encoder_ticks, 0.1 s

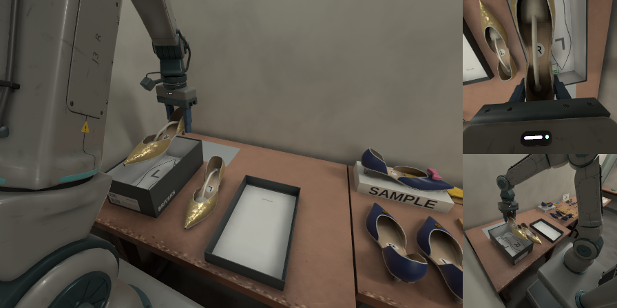R joints -3 24 24 101 -11 57 -145, 517 183 178, 0 0 -100, 6 100 0, 50. Torso joints 459. Base. Camera 43 -219 449, 77 37 -52, 44 -90 1
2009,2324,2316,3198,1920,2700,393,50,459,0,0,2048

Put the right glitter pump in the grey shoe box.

1982,2362,2315,3168,1907,2700,330,41,458,0,0,2048
